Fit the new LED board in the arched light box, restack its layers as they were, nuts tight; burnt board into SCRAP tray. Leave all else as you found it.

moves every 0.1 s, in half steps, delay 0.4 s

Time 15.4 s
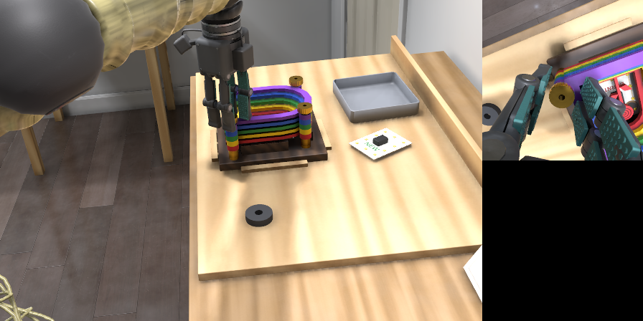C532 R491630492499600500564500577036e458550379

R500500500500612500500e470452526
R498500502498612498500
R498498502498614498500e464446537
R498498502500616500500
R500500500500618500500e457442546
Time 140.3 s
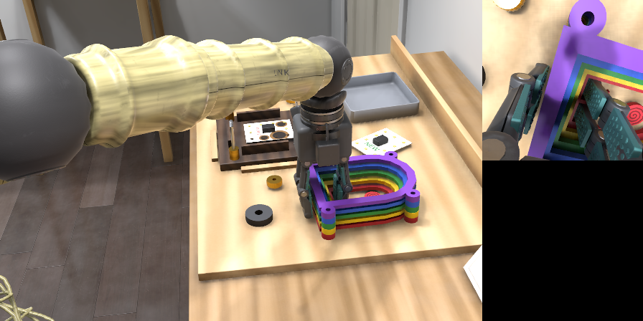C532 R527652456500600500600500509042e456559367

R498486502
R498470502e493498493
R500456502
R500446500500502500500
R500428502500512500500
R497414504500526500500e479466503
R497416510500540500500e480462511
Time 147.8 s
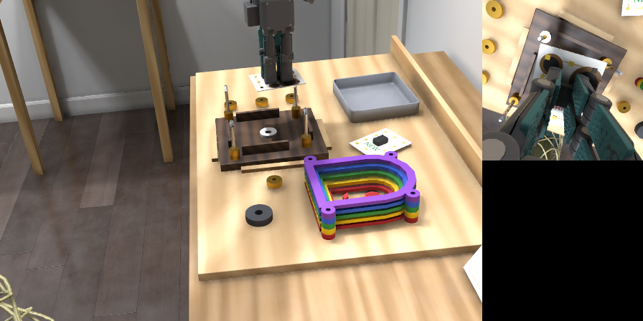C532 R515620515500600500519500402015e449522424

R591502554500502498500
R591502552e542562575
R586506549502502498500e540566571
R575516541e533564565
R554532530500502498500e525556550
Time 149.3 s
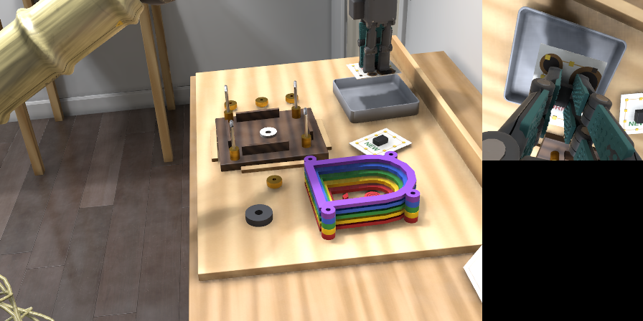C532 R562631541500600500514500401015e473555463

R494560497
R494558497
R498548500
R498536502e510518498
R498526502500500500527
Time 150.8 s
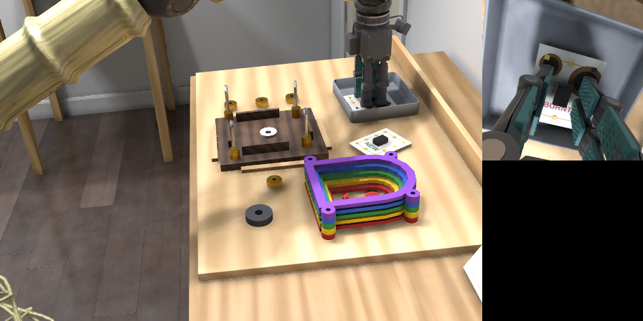C532 R560649540500600500513500401032e475560461

hold
R500492500
R500474500500498502500
R500446500500494500500
R500424498500490500500
R498412488500486500500
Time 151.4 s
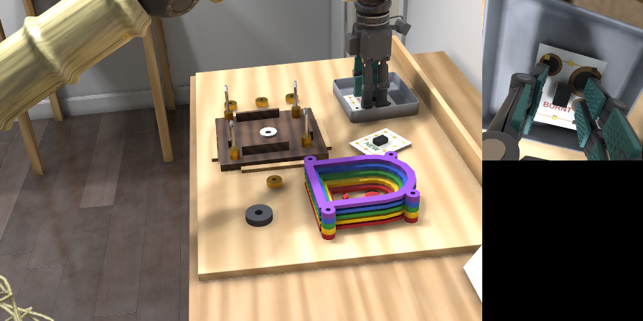C532 R560649540500600500513500401042e475560461

R498416471500484500500e488468470
R498432447500484500500e489466448
R497454423500484500500e492468430
R496476404500484500500e492470414
R497492396500484500500e494476406
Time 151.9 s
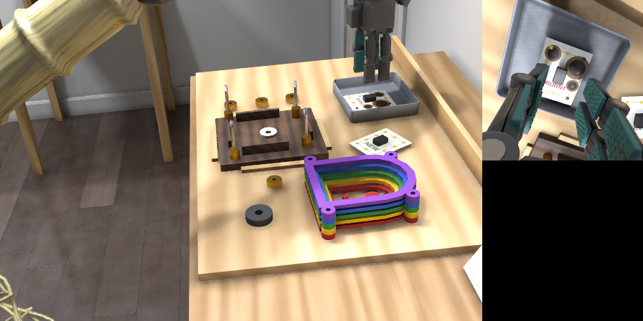C532 R560632538500600500522500402042e473554460

R495502396500484502500e493484410
R496512404500484502500e494492418
R496528429498484500500e499502437
R497542455498484500500
R499544478500484502500
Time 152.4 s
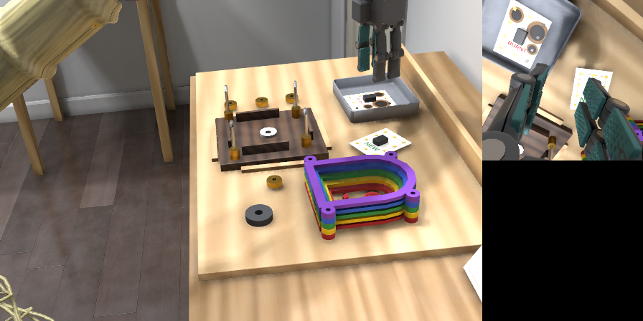C532 R559624515500600501536500407042e470546440

R499534492500486500500
R498518498500492500500
hold
hold
hold
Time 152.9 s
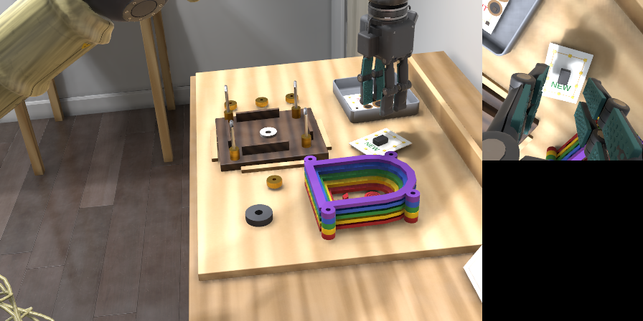C532 R559633501500600501550501413042e470547425

R500512500
R498528500
R498544498498502500500
R497548495
R498542498e509516493
R498534498
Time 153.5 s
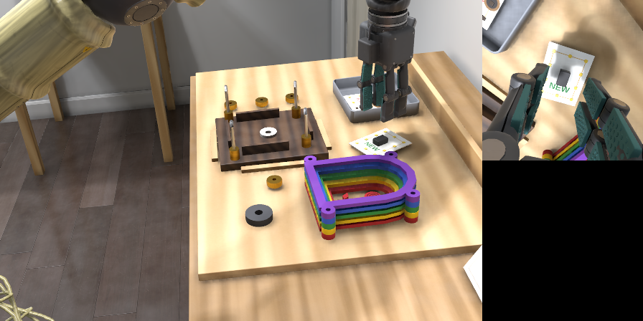C532 R559635500500600500551500414042e471548424

R498530498
R498524500
R500512502
hold
hold
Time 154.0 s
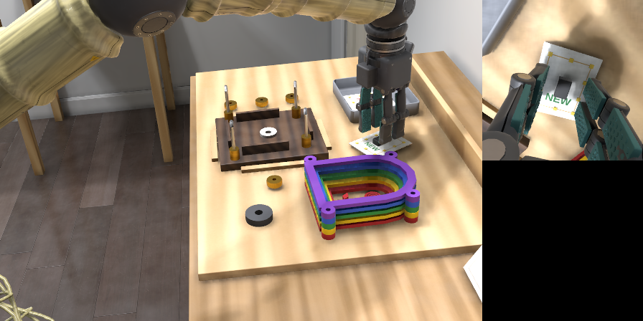C532 R558646500500600500551500414042e474551424

R498500500500500500460
R498500500500500500460
R500500500500500500460
R500500502500500500470
hold
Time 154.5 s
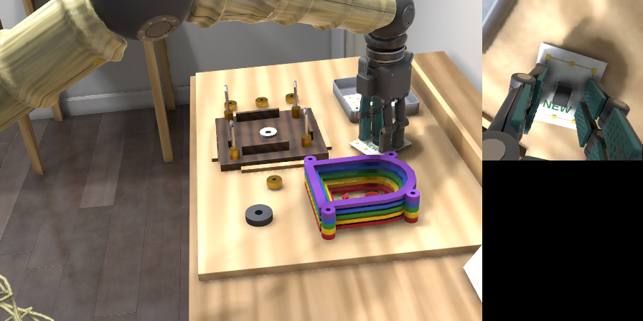C532 R558650500500600500551500414042e474553424

hold
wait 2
R500486500
R500470500500502500500
R498446500500508500500
R498426502500512500500
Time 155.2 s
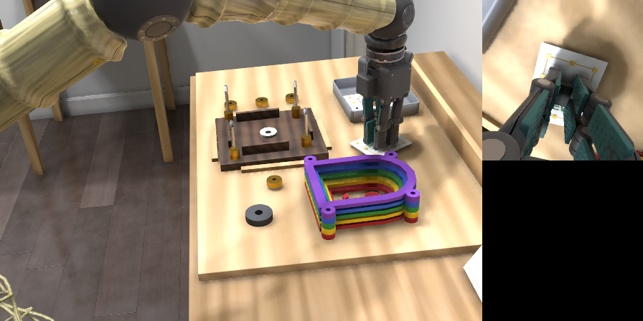C532 R558650500500600500551500414015e474553425

R495410503500516500500e478468499
R492404503500516500500e476466496
R477418505500516500500e470460496
R456440510500516500500e467456493
R429466518498516500500e461454488
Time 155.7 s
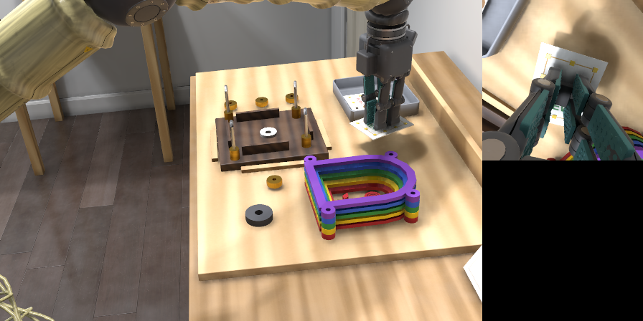C532 R558637500500600500545500411015e471548425

R408482521498516500500e458452484
R396494521500516500500
R394498523500516502500
R392500522500516502500
R394500523500516502500e454458493
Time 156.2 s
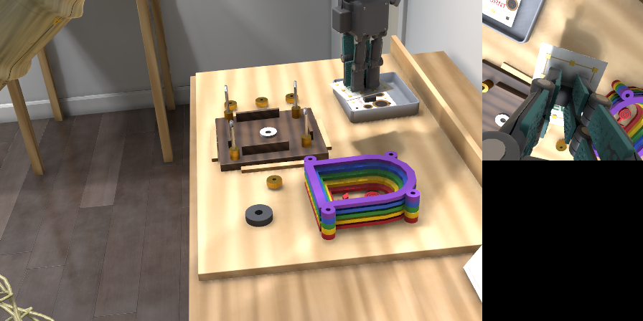C532 R546621502501600500531500405015e463537422

R404500520500516502500e460464494
R419506516500516502500e467470501
R443522514502512502500
R466540509
R485558504500502502500
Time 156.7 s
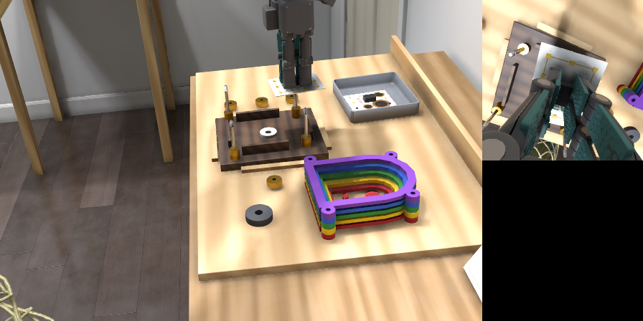C532 R518621508501600499516499401015e450524420

R496568501
R498556502e519516509
R500536500
R500518498
hold
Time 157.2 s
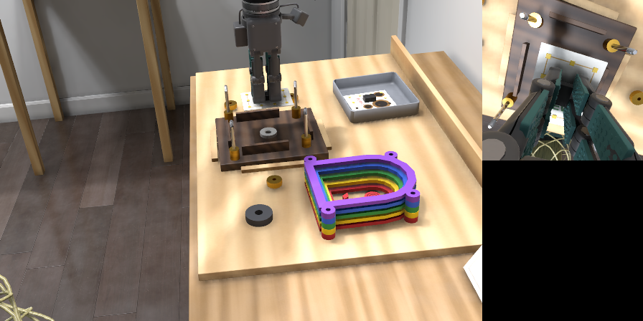C532 R507631511500600499509500400015e446520422

hold
hold
R500508502
R500520502
R500526502
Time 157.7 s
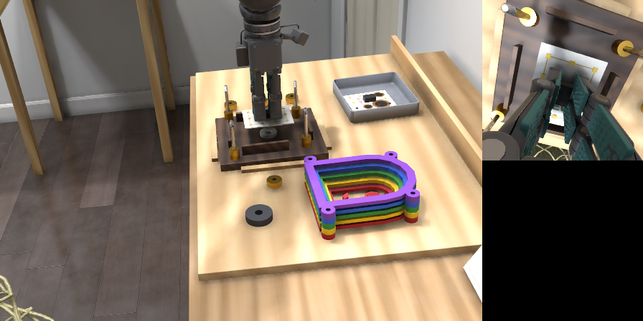C532 R507638511500600500509500400015e449523423

R500524500
R500518500
R500512500502500498500
R500510500
R498510500
